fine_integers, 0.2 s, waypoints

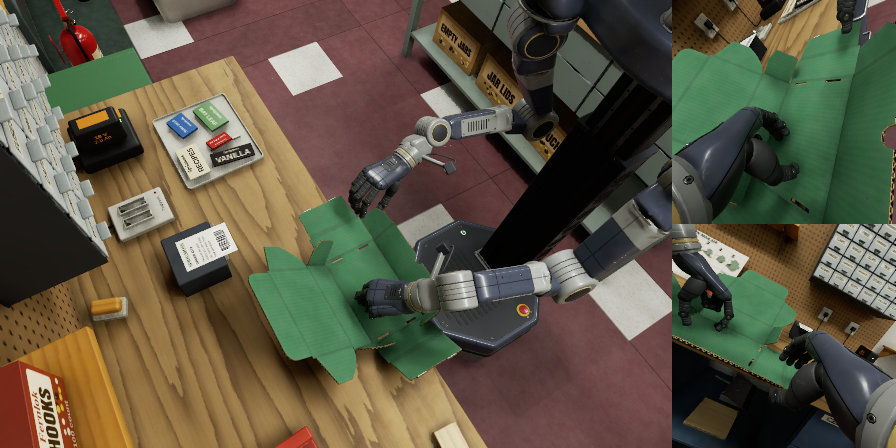R 468 -153 926, 51 26 -82, 85 0 53, 45, tips 15 17 124, 21 76 126, 4 77 125, -13 77 121, -27 79 110. L 561 48 897, 1 0 -100, -70 71 0, 45, tips 15 -17 124, 24 -77 125, 6 -77 125, -10 -40 67, -22 -39 59. Base. Camera 859 267 1899, -27 -39 -88, -87 50 5
46832,-15312,92577,19168,20549,8295,4480,1459,1671,12418,2093,7648,12551,398,7655,12538,-1257,7740,12123,-2741,7920,10961,56135,4787,89740,-11896,29010,-29,4504,1532,-1683,12429,2390,-7717,12543,598,-7657,12526,-982,-3996,6655,-2160,-3927,5919,0,0,0

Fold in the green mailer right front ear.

48394,-14197,93516,19347,20693,8046,4507,1447,1732,12457,2090,7654,12548,442,7655,12602,-1260,7681,12201,-2735,7936,10959,55989,4817,88702,-11885,29048,-12,4399,1577,-1803,12505,2442,-7893,12570,598,-7658,12534,-985,-4000,6669,-2118,-3864,5839,-8,-7,0
